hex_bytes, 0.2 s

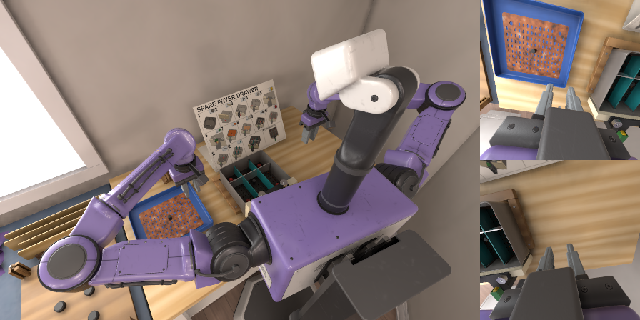R 277 624 720, 0 100 0, 84 0 54, 28. L -164 623 460, 0 100 0, 84 0 54, 28. Base. Camera 796, 0 72 69, 100 1 0

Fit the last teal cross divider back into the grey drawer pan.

done
